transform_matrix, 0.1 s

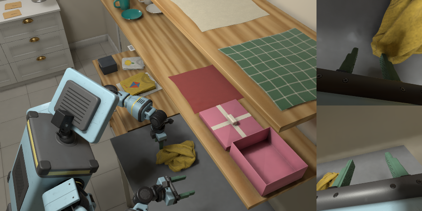R 533 -366 279, 97 -2 -24, -2 -100 0, 70. L 582 41 68, -1 -1 -100, -1 -100 1, 50. Base. Camera 157 -948 1449, 28 65 -71, 91 -42 -2
right matrix: 0.242 -0.017 0.970 0.533 -0.002 -1.000 -0.017 -0.366 0.970 0.003 -0.242 0.279; gripper: 0.070
left matrix: 1.000 -0.013 -0.014 0.582 -0.013 -1.000 -0.006 0.041 -0.014 0.006 -1.000 0.068; gripper: 0.050
base: 0.000 0.000 0.000

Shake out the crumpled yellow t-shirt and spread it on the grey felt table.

right matrix: 0.241 -0.017 0.970 0.533 -0.001 -1.000 -0.017 -0.366 0.970 0.003 -0.241 0.279
left matrix: 1.000 -0.013 -0.010 0.591 -0.013 -1.000 -0.006 0.038 -0.010 0.006 -1.000 0.043
